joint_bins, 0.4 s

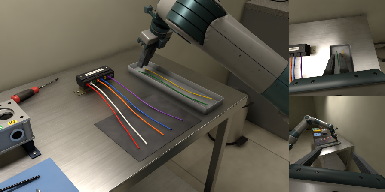R joints 81 44 -26 99 -62 80 -8, 578 -169 308, 18 93 -32, 97 -23 -12, 128. L joints -38 136 31 95 -76 58 54, 698 435 53, 39 13 -91, 31 -95 0, 17. Torso joints 466. Base. Camera -176 893 542, 74 -40 -55, -46 -89 3

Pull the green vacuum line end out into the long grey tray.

128 128 128 128 128 128 128 255 161 125 133 139 142 156 126 123 128 128 128 128
